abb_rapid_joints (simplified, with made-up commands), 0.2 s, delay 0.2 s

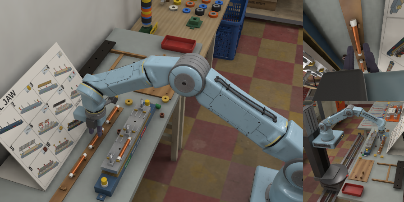R joints 7 57 10 63 -29 71 -105, 721 -28 49, 0 0 -100, 100 -3 0, 21. Torso joints 505. Base. Camera 237 784 1003, 25 -71 -66, -94 -33 0
MoveAbsJ [7.2,57.1,10.0,62.7,-29.3,71.5,-105.1], v10, fine, tool0;
g_MoveTo 20.8;
Set_torso [505.3];
Set_base [0.0,0.0,0.0];

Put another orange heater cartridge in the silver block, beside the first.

MoveAbsJ [6.9,58.9,9.8,62.3,-29.1,70.2,-104.0], v50, fine, tool0;
